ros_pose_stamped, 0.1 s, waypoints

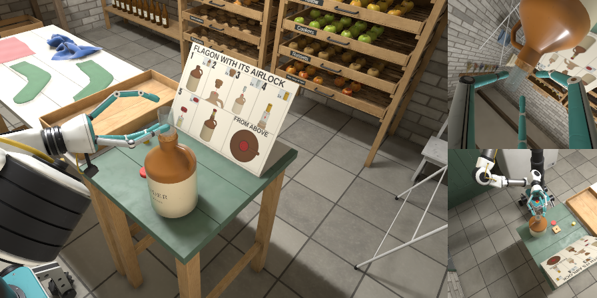R 524 -270 279, 94 -35 -2, 35 94 -3, 70, tips 0 -42 200, 36 21 199, -36 21 199. Base. Camera 183 -788 716, 56 51 -66, 69 -72 3
pose: {position: {x: 0.5241, y: -0.2696, z: 0.2789}, orientation: {x: 0.114, y: 0.703, z: -0.136, w: 0.688}}
gripper: {position: 0.0698}
thumb: {thumb_x: 0.0000, thumb_y: -0.0415, thumb_z: 0.1996}
index: {index_x: 0.0356, index_y: 0.0206, index_z: 0.1991}
middle: {middle_x: -0.0356, middle_y: 0.0207, middle_z: 0.1992}
base: {forward: 0.0000, left: 0.0000, turn_left: 0.000}

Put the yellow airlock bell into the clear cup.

pose: {position: {x: 0.4957, y: -0.2424, z: 0.2863}, orientation: {x: 0.120, y: 0.705, z: -0.134, w: 0.686}}
gripper: {position: 0.0705}
thumb: {thumb_x: 0.0000, thumb_y: -0.0419, thumb_z: 0.1996}
index: {index_x: 0.0351, index_y: 0.0206, index_z: 0.1990}
middle: {middle_x: -0.0358, middle_y: 0.0206, middle_z: 0.1992}
base: {forward: 0.0000, left: 0.0003, turn_left: 0.000}
